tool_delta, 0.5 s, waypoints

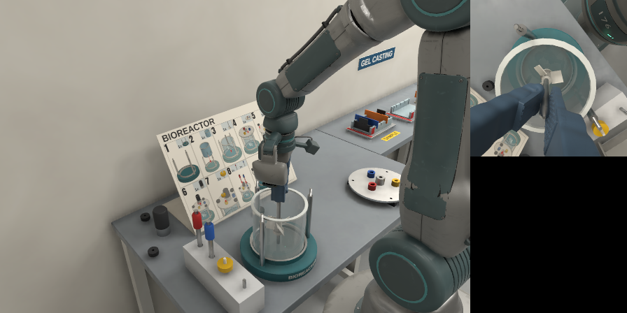R 83 510 701, 0 100 0, -33 0 -94, 8. Base. Camera 698, -2 49 87, 100 4 0

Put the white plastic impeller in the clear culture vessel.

R500500522500500500492 B500500500
